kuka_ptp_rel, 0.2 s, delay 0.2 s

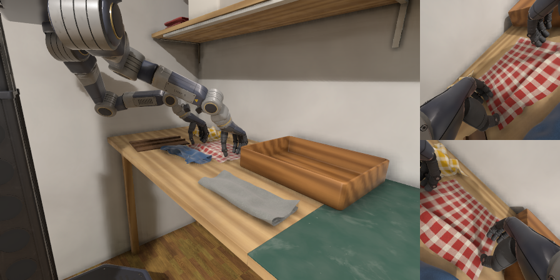R joints -58 77 114 84 -42 -40 -62, 560 -78 788, 1 0 -100, 99 14 1, 40, tips 15 19 124, 21 74 125, 4 74 125, -13 74 122, -27 77 109. L joints 45 43 -84 90 21 -63 37, 543 135 786, 1 -1 -100, -99 14 -1, 40, tips 15 -20 124, 21 -75 125, 4 -75 125, -13 -74 122, -27 -76 109. Torso joints 554. Base. Camera 0 -721 1070, 56 78 -27, 82 -58 1

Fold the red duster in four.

R: PTP_REL {A1 -0.58, A2 0.23, A3 0.25, A4 1.03, A5 -0.20, A6 -0.04, A7 0.41}
R: GRIP(28.7)
R: SET_thumb({thumb_x 0.6, thumb_y 4.4, thumb_z -0.9})
R: SET_index({index_x 0.0, index_y -2.1, index_z -0.5})
R: SET_middle({middle_x 0.0, middle_y -1.4, middle_z -0.5})
L: PTP_REL {A1 0.46, A2 -0.32, A3 -0.19, A4 0.33, A5 -0.36, A6 -0.17, A7 0.16}
L: GRIP(31.1)
L: SET_thumb({thumb_x -0.7, thumb_y -1.8, thumb_z -0.1})
L: SET_middle({middle_x 0.0, middle_y 1.3, middle_z 0.2})
